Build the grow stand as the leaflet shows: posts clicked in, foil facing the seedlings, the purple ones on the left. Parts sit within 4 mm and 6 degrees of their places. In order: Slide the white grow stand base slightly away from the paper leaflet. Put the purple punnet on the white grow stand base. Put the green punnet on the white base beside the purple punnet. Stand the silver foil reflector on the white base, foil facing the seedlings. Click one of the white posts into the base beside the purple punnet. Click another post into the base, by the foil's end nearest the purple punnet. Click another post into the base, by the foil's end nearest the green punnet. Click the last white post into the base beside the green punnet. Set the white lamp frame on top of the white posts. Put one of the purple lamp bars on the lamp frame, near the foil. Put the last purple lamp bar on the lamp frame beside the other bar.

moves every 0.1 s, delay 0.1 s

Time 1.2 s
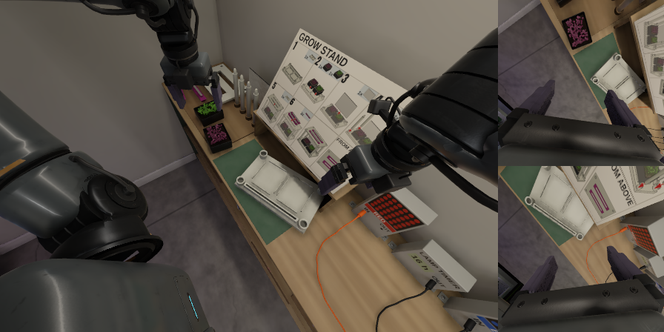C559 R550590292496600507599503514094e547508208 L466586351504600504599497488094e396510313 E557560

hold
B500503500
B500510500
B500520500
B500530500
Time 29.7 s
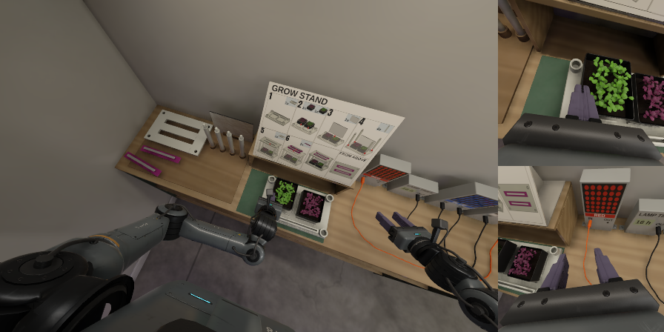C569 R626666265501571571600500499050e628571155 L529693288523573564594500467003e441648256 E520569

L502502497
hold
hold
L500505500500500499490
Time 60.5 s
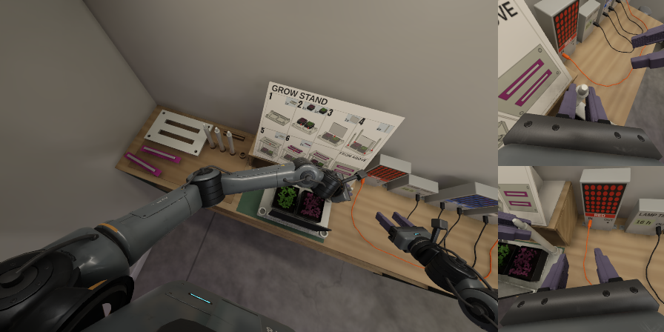C569 R626666265500571571600500499050e628571155 L597669288570571507510500400022e471624280 E520569

hold
hold
hold
hold
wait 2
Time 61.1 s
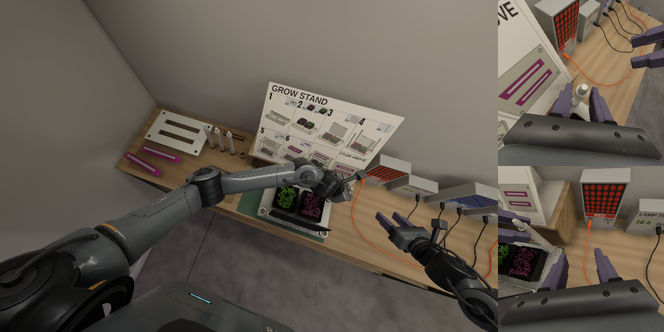C569 R626666265500571571600500499050e628571155 L597669288570571507510500400034e471624281 E520569

L499501500
hold
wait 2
L494493500
L486486499
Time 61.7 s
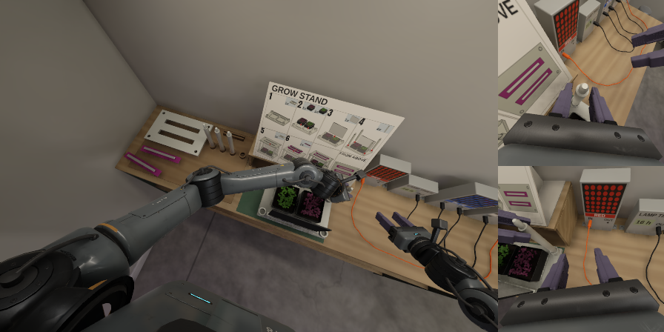C569 R626666265500571571600500499050e628571155 L596669287570571507510500400034e470624281 E520569

L481484500500499500500
L477485502500497500500
L467489510500492500500
L457494517500487500500e463515502
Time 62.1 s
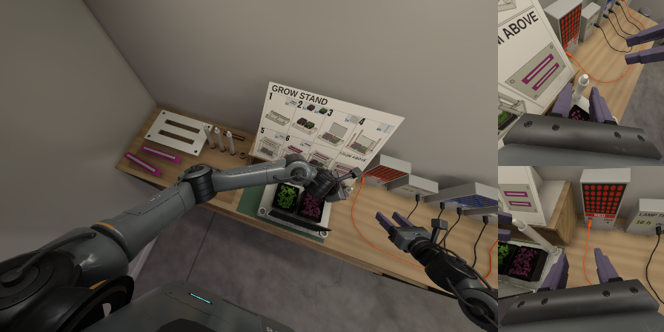C569 R626666265500571571600500499050e628571155 L587662288570571510514500401034e460627284 E520569

L453498520500484500500e460515499
L453500522499482500507e461512498
L452500523500482500500e462509497
L452501523500482501500
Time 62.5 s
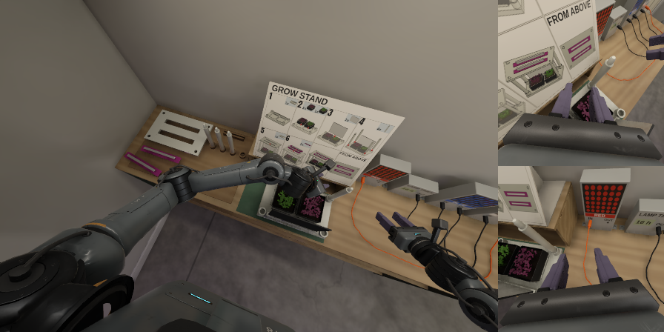C569 R626666265500571571600500499050e628571155 L566660298565571527538499408034e442633283 E520569

L452501522500482501500
L453500522500482500500
L452501522500482500500
L452501522500482500500e467501493
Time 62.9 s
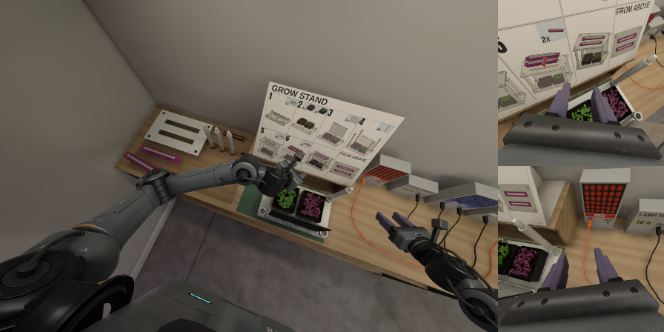C569 R626666265500571571600500499050e628571155 L544661308555571543562499422041e425634282 E520569

L452501522500482500500
L452502520500482501500
L452501521500482501500
L452501520501482500500
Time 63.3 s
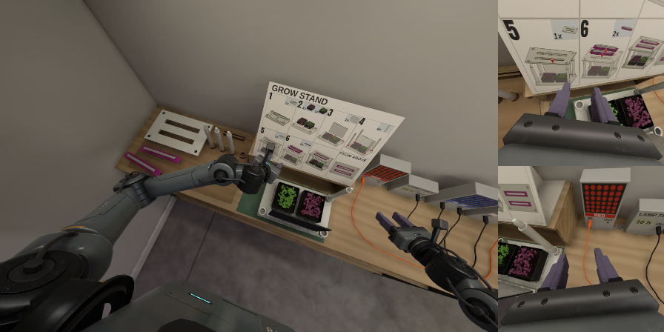C569 R626666265500571571600500499050e628571155 L522661317541572557581500442041e412633279 E520569

L451501520501482500500
L452502521500482500500
L455504522500482500500
L457505524501482500500
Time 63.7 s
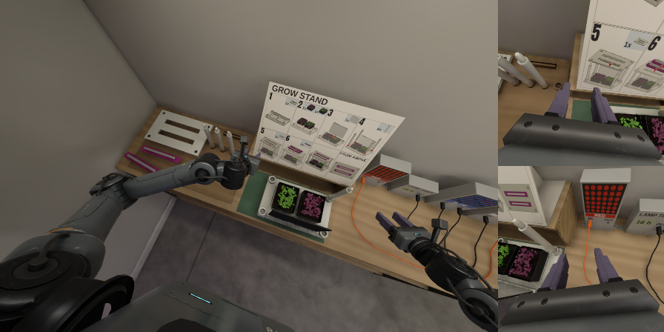C569 R626666265500571571600500499050e628571155 L501662327524571566594499467041e399629277 E520569

L460506527501482500500
L465508527500483500500
L472508523500486501500
L480506517500490501500
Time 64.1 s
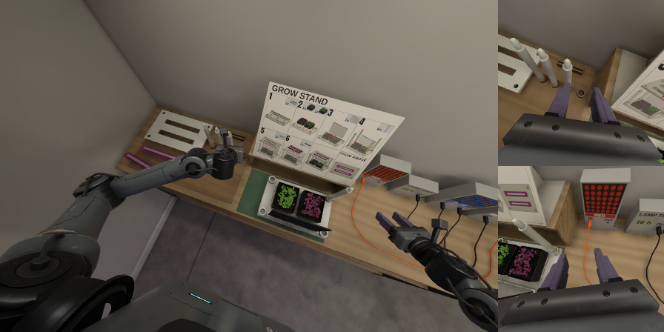C569 R626666265500571571600500499050e628571155 L484665338506571570600499493041e395627276 E520569

L490502509500495500500
L497501502
hold
hold
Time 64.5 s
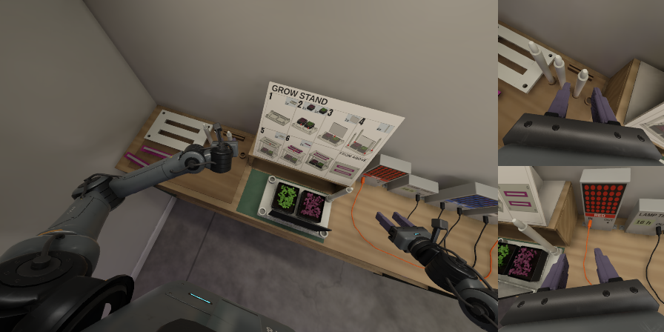C569 R626666265500571571600500499050e628571155 L480666342501571570600500499041e395627276 E520569

hold
hold
L500504507
L500508513
L500510517
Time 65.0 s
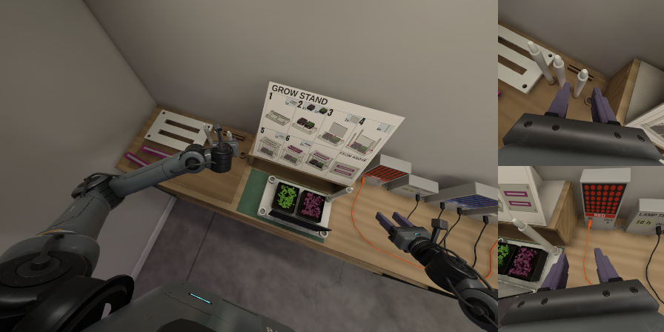C569 R626666265500571571600500499050e628571155 L480667344501571571600500499041e395626278 E520569

L501511517
L501509515e503497506
L501507511e502498503
L500504505e501499502
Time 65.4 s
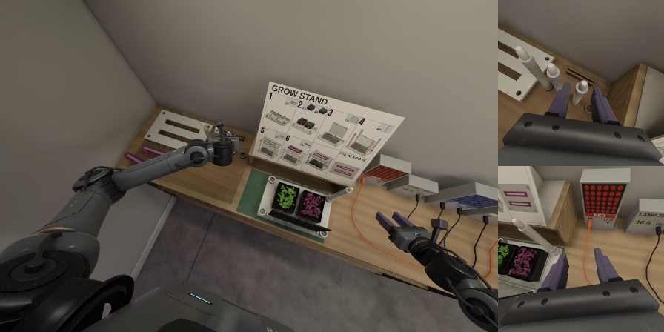C569 R626666265500571571600500499050e628571155 L480672351501571571600500499041e397624281 E520569

Le500499501
hold
L500500500500500500460
hold
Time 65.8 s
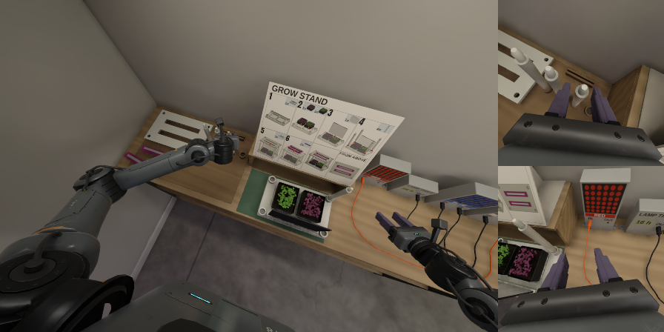C569 R626666265500571571600500499050e628571155 L481672352501571570600500499041e397624281 E520569

hold
hold
hold
hold
hold
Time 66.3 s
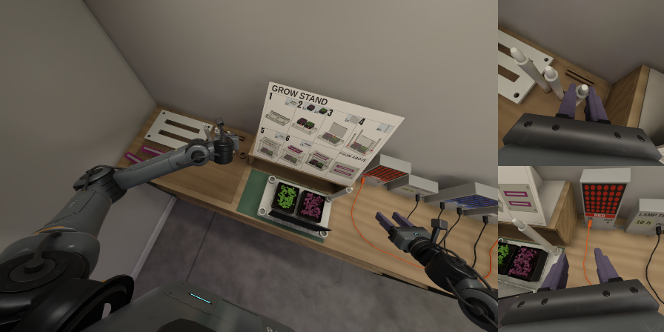C569 R626666265500571571600500499050e628571155 L480672352501571571600500499020e397624281 E520569

hold
L500490500
L501481499
L502480495500502500500
L504481489500504500500
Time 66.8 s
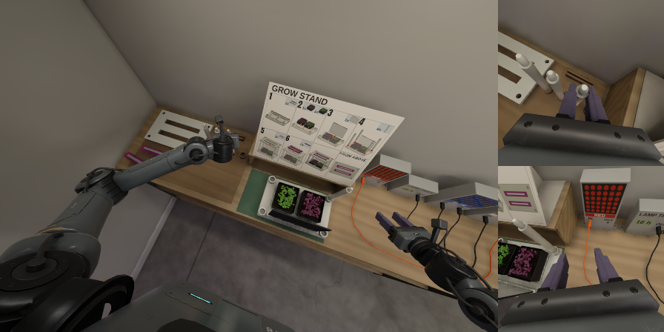C569 R626666265500571571600500499050e628571155 L481667351501571570600500499020e398627278 E520569

L509484476500509501500
L516487463500514500500
L520490455501517500500
L523492454501519500500e491501488
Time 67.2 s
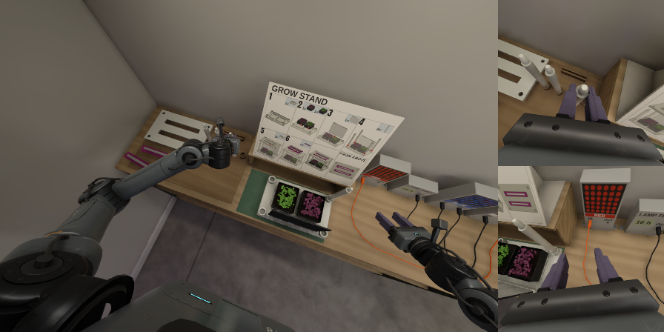C569 R626666265500571571600500499050e628571155 L486660338513571569598500482020e395630273 E520569

L528492457500519500500e500508489
L535493457499519500500e510511492
L539491463500519500500e520515493
L543491465500518500500e530522490
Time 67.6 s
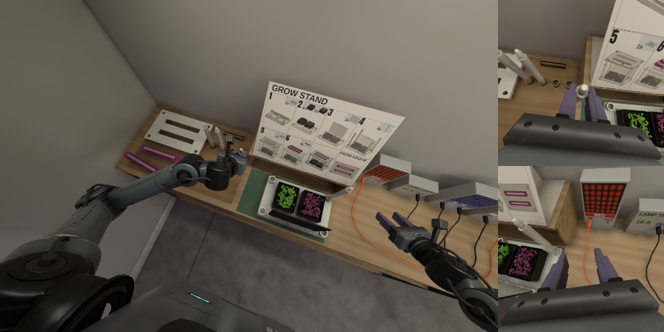C568 R621666274499571571600500501050e625571164 L493657326531571564590500456020e393635274 E520569

L546490468500518500500e540526485
L548490470499518499500
L548490471499518499500
L548490471500518500500
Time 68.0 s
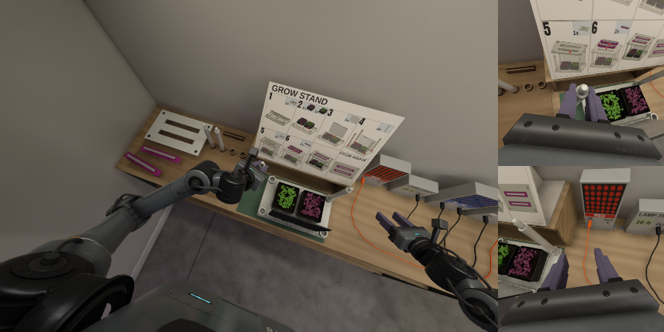C569 R626666265500571571600500499050e628571155 L520652305549571551573500431020e418646261 E520569

L548491471500517500500
L547492470500517500500
L547494469500517500500e540501495
L547496469500516500500e534497501
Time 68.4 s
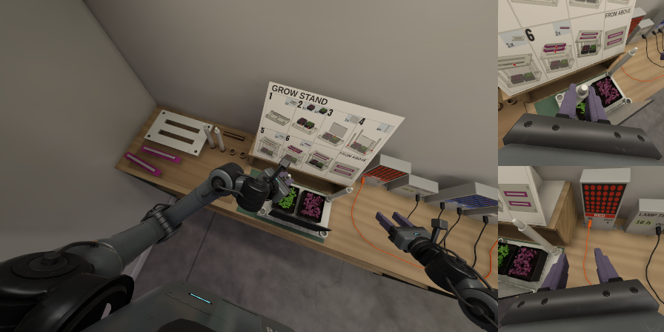C569 R626666265501571571600500499050e628571155 L541648291561571536552500414020e440648256 E520569

L546498468500516500500e530494506
L545499467500516500500e529492508
L545499467500516499500e529491508
L544500467500516499500
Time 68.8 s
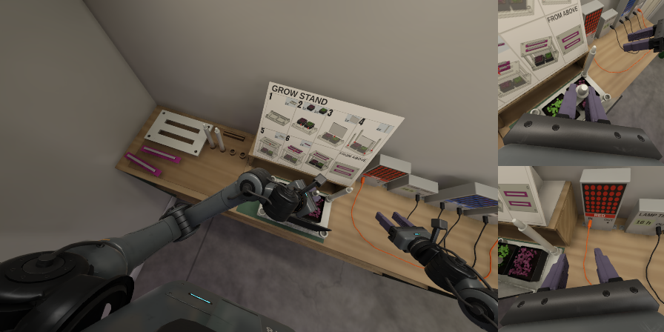C569 R626666265500571571600500499050e628571155 L562648276567571521529500404020e453645259 E520569

L542504465499516500500
L539508464499516500500e525489505
L530517465500516500500e514493503
L520525467500514500500e504497502
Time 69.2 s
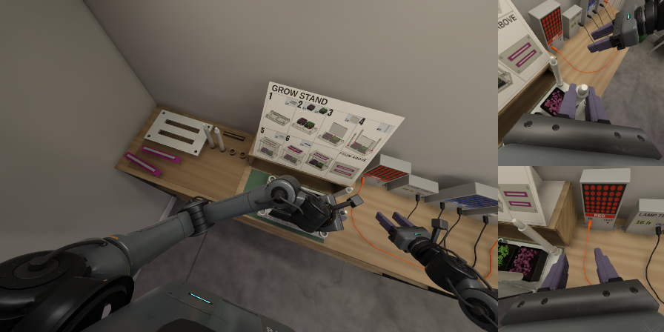C568 R621667274499571571600500501050e625572164 L575650268570571504506500400020e459641268 E520569

L509526473500511499500e497500501
L501522481500508499500
L498514491499504500500
L499505498
